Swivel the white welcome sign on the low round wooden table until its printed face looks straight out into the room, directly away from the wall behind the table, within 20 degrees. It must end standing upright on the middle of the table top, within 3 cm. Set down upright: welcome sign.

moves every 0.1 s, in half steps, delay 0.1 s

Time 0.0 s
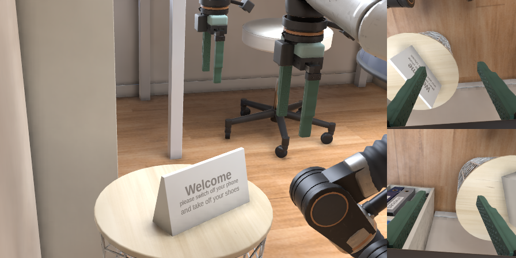C524 R516592542501600500526500403080e566540592 L547583453500600501526501403080e572532386

hold
R498502485500496500500
R497506463500490500500
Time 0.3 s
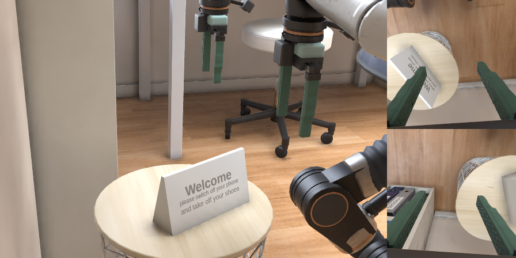C524 R516592540500600500528500404080e565540591 L547583453500600501526501403080e572532386

R497512435500486500500
R495518412500484500500
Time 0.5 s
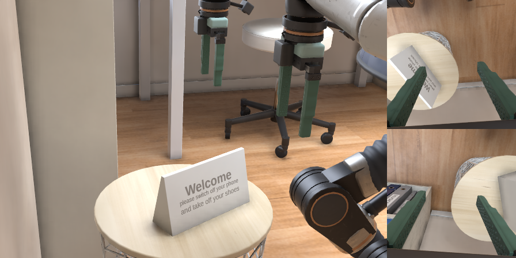C524 R515593532501600500534500406080e562544586 L547583453500600501526501403080e572532386

R494522399500482500500
R493522397501482502500
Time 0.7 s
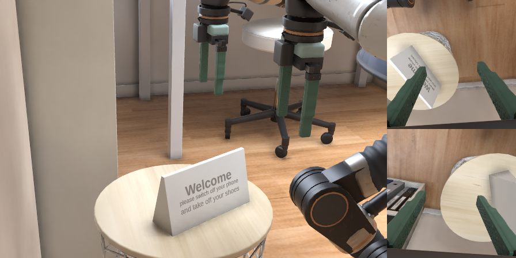C524 R515595524501600500538500408080e558549578 L547583453500600501526501403080e572532386

R492522398501482502500
R492524398500482500500
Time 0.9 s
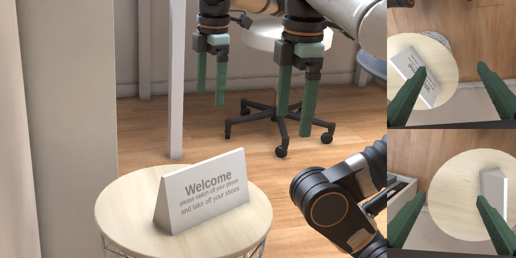C524 R514598510500600501546500411080e553552569 L547583453500600501526501403080e572532386

R494526402498482501500
R494528399498480501500
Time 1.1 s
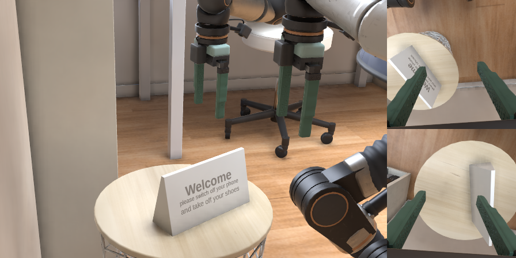C524 R514601499500600500552500414080e550555561 L547583453500600501526501403080e572532386

R494532402498480501500
R494536402500482500500
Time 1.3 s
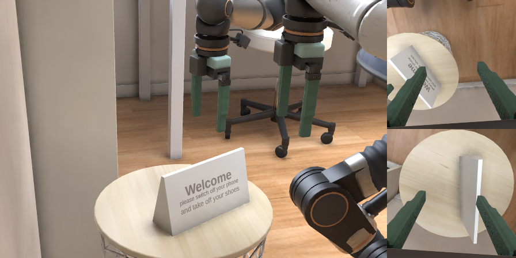C524 R513605489501600500558500419080e548556552 L547583453500600501526501403080e572532386

R494532418501484502500
R495524440499486503500
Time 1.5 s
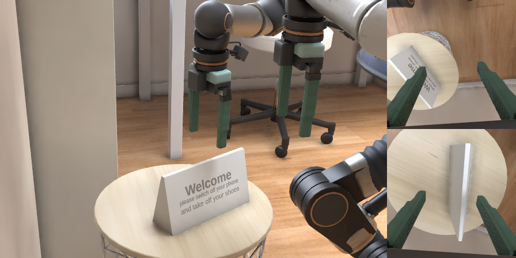C524 R512608480500600501563500422080e546557543 L547583453500600501526501403080e572532386

R497516467498492501500
R499506487
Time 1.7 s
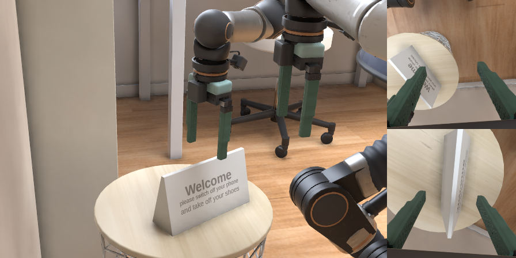C524 R512610477500600500564500424080e546557539 L547583453500600501526501403080e572532386

hold
hold
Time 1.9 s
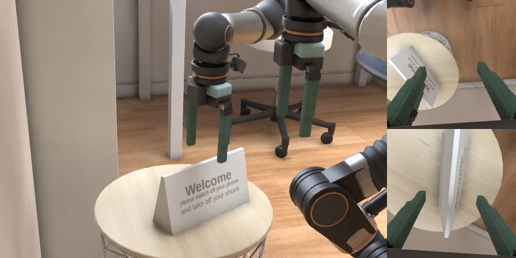C524 R512610477500600500564500424080e546557539 L547583453500600501526501403080e572532386

hold
hold
R500518500500500500492
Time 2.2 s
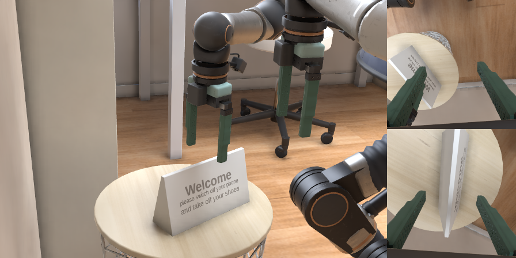C524 R512610477500600500564500423079e546557539 L547583453500600501526501403080e572532386

R498536501500500500477
R498556501
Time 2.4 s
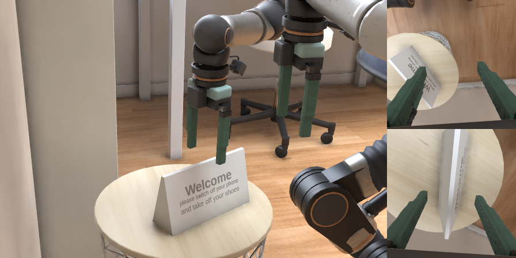C524 R512614477500600500564500423066e547558539 L547583453500600501526501403080e572532386

R498564501500500500485
R501558502
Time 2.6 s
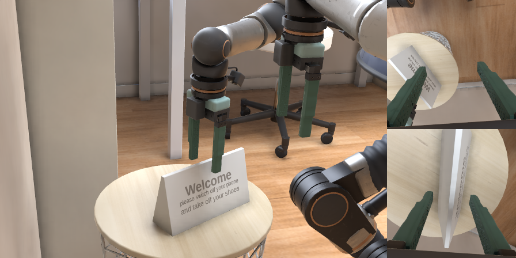C524 R512622478501600500564500423051e548559538 L547583453500600501526501403080e572532386

R500538500499500503500
R500520500
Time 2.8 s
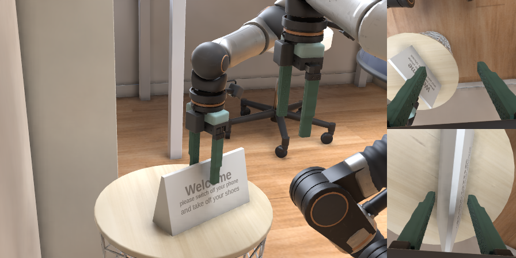C524 R512625478500600500564500423051e549560538 L547583453500600501526501403080e572532386

hold
R500500500
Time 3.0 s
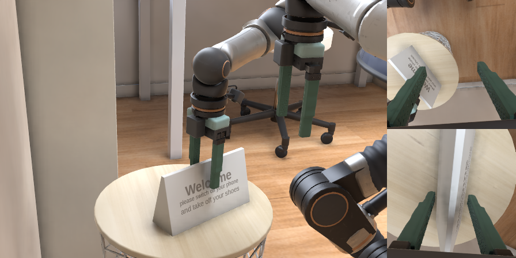C524 R512626478499600500564500423051e549561538 L547583453500600501526501403080e572532386

R500500500500500500475
hold
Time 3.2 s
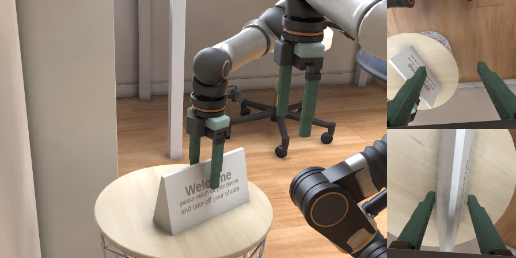C524 R512626478500600500564500423043e550561538 L547583453500600501526501403080e572532386

hold
hold
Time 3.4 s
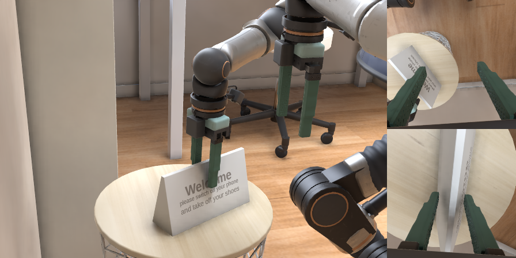C524 R512626478500600500564500423030e550561538 L547583453500600501526501403080e572532386

hold
hold
R500500500500500500493
R500500500500500500504
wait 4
R497488499499496498506
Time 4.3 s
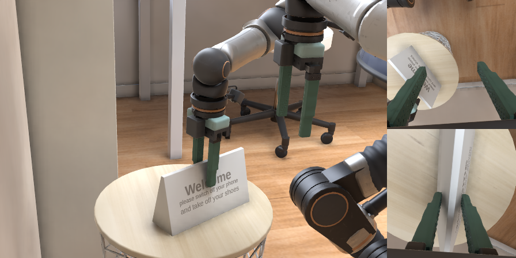C524 R512626478499600500564500423030e550561538 L547583453500600501526501403080e572532386

R494476501499492498500
R484472509500480500500
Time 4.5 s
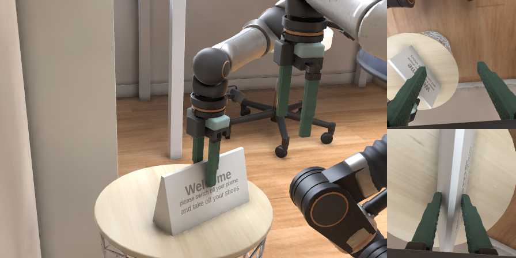C524 R511624478500600500567500425030e549560538 L547583453500600501526501403080e572532386

R477480516500468500500
R470488520500462500500
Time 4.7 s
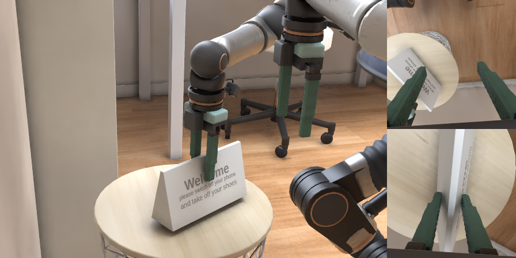C524 R509622479500600500575500434030e547558539 L547583453500600501526501403080e572532386

R465494520502460499500
R471498517502460499500
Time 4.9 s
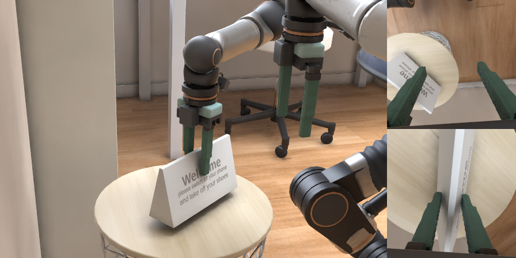C524 R506621481500600500582500442030e545556540 L547583453500600501526501403080e572532386

R478500513500460500500
R487500510499452503500
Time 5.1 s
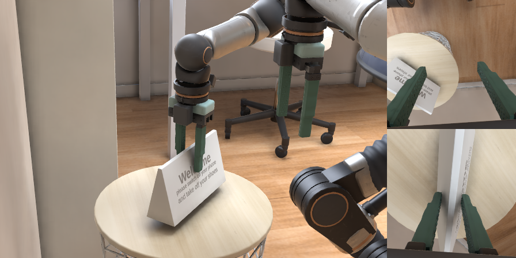C524 R503621482501600500589499455030e544555540 L547583453500600501526501403080e572532386

R494498506501442502500
R500498500500432500500
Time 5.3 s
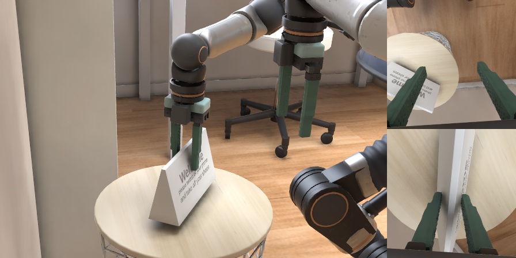C524 R502621484500600500596500473030e543554541 L547583453500600501526501403080e572532386

R499498498500430500500
R500500500500438500500
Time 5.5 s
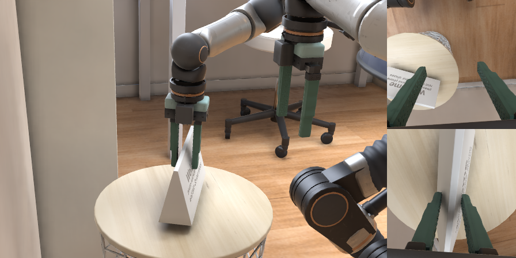C524 R502621483500600500600500498030e542552541 L547583453500600501526501403080e572532386

R500498500502454499500
R500498500500478500500
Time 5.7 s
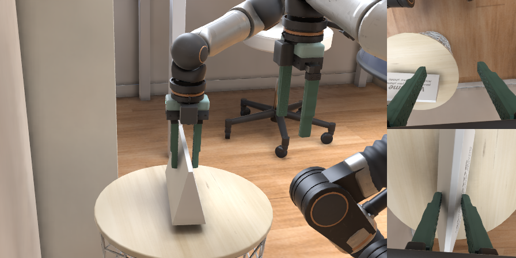C524 R502621483500600500597500523030e542552541 L547583453500600501526501403080e572532386

R500498500500494500500
R500500500
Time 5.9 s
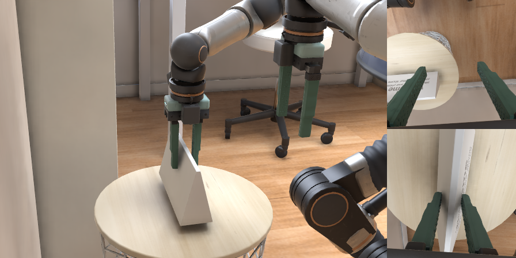C524 R502621483500600500597500526030e542551542 L547583453500600501526501403080e572532386

hold
R500500500
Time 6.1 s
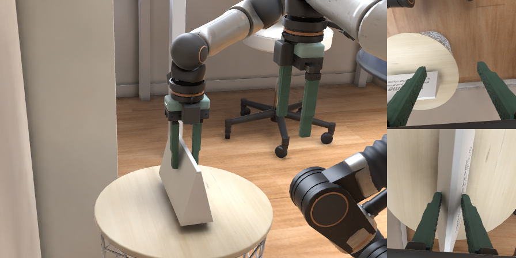C524 R502621483500600500597500526030e542551541 L547583453500600501526501403080e572532386

R500512500
R500524500500498500500
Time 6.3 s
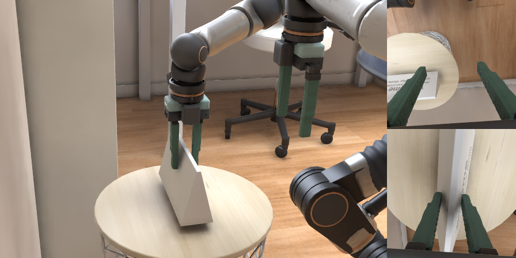C524 R502621483500600500597500526030e542552541 L547583453500600501526501403080e572532386

R502524499
R500514500
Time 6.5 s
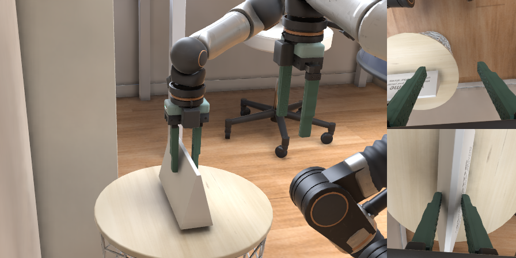C524 R502625483500600500596500527030e542552540 L547583453500600501526501403080e572532386

R500506500
R500502500
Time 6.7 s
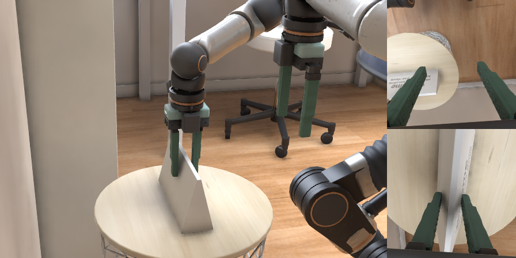C524 R502626483500600500596500527030e543553540 L547583453500600501526501403080e572532386

hold
hold
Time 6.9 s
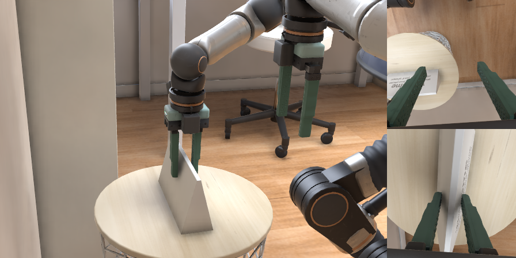C524 R502626483500600500596500527030e543553540 L547583453500600501526501403080e572532386

R500500500500500500518
hold
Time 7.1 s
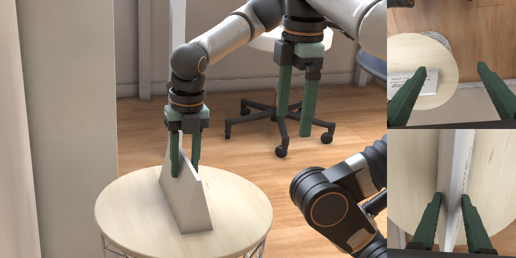C524 R502626483500600500596500527040e543553540 L547583453500600501526501403080e572532386

hold
hold
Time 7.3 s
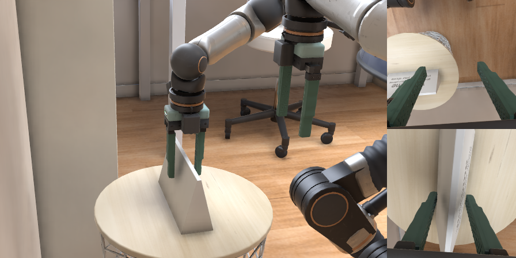C524 R502626483500600500596500527048e543553540 L547583453500600501526501403080e572532386

R501496502500500500532
R500474500e492486509
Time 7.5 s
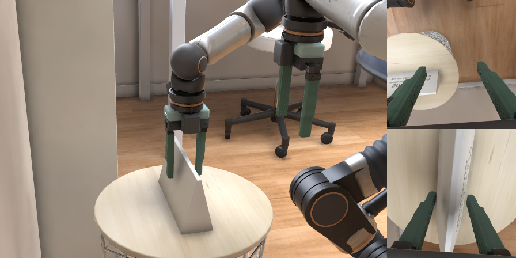C524 R502626483500600500596500527057e543553540 L547583453500600501526501403080e572532386

R500446500
R500418500
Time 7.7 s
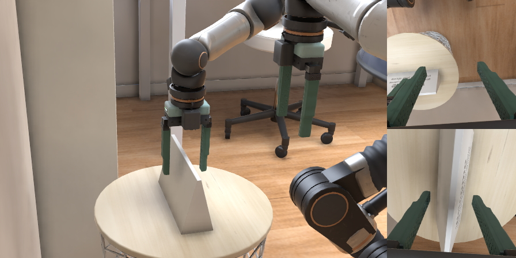C524 R502618483500600500596500527079e541550542 L547583453500600501526501403080e572532386

R504402502
R513394506
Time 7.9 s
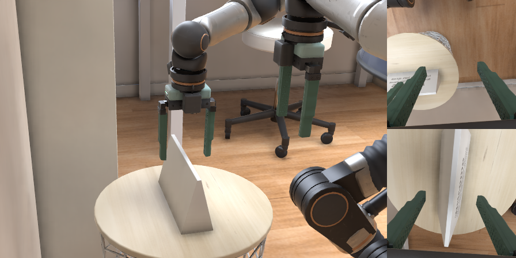C524 R502610483500600499596500527080e539547544 L547583453500600501526501403080e572532386

R523402512
R530426515
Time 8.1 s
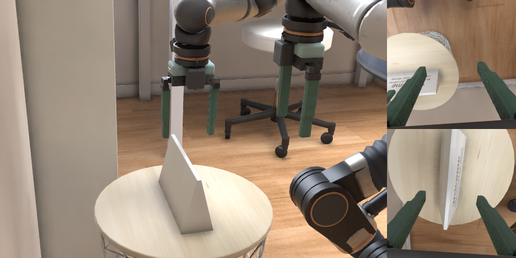C524 R506597485499600500596501527080e538544547 L547583453500600501526501403080e572532386

R529452513
R519478510
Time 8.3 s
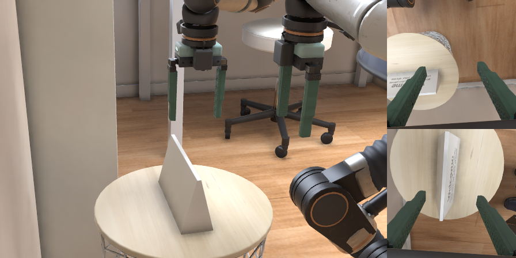C524 R508592487499600500596501527080e538543550 L547583453500600501526501403080e572532386

hold
hold
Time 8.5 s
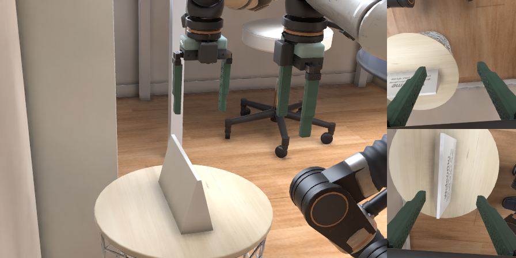C524 R509592487500600500596500527080e538543551 L547583453500600501526501403080e572532386

hold
R500500500500502500500
hold
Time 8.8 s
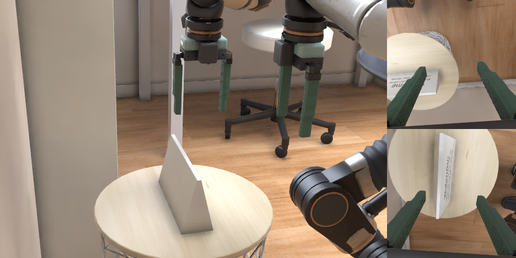C524 R509592487500600500597500526080e538543551 L547583453500600501526501403080e572532386

hold
hold
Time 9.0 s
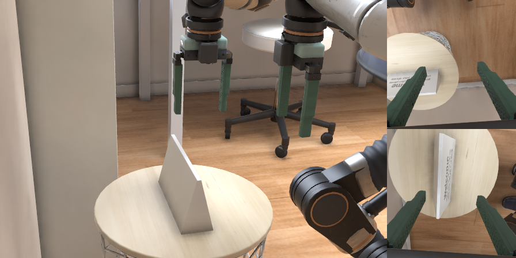C524 R509592487500600500597500526080e538543551 L547583453500600501526501403080e572532386

hold
hold
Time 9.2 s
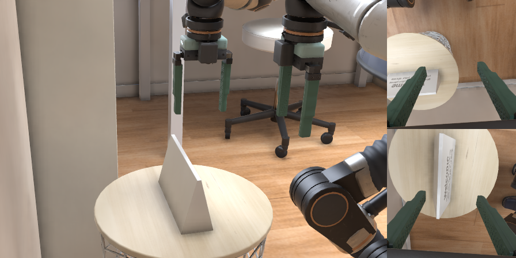C524 R509592487500600500597500526080e538543551 L547583453500600501526501403080e572532386

hold
hold
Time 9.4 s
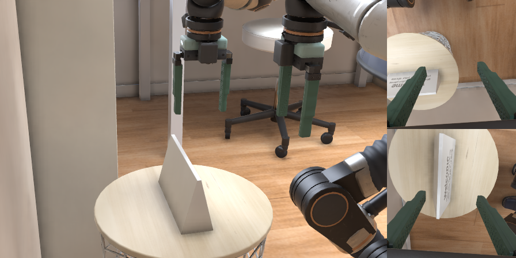C524 R509592487500600500597500526080e538543551 L547583453500600501526501403080e572532386

hold
hold
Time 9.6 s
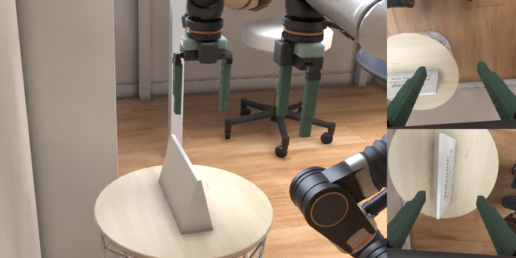C524 R509592487500600500597500526080e538543551 L547583453500600501526501403080e572532386

done
